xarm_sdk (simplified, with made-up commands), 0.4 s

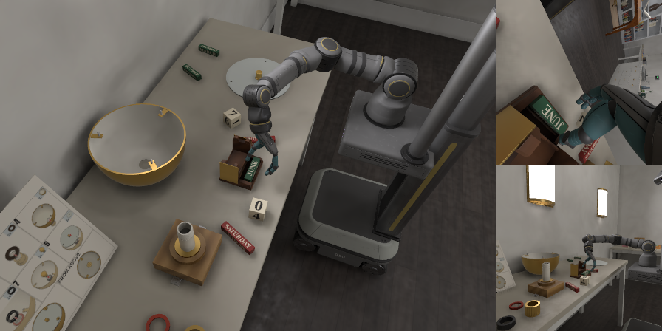R 404 407 851, 29 42 -86, -96 14 -25, 60, tips 13 3 105, 18 76 106, 3 76 105. Base. Camera 236 1097 1759, 17 -59 -79, -94 -34 5
arm.set_servo_cartesian([403.7, 407.4, 851.4, -163.5, 26.5, -91.0])
arm.set_gripper_position(636)
arm.move_thumb(12.9, 3.0, 104.7)
arm.move_index(17.8, 75.9, 105.7)
arm.move_middle(3.2, 76.0, 105.5)
base.move(0.0, 0.0, 0.0)

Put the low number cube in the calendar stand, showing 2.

arm.set_servo_cartesian([391.5, 438.6, 856.1, -167.5, 20.2, -111.5])
arm.set_gripper_position(653)
arm.move_thumb(13.0, 1.8, 104.6)
arm.move_index(17.8, 76.1, 105.6)
arm.move_middle(3.2, 76.2, 105.3)
base.move(0.0, -0.1, 0.0)
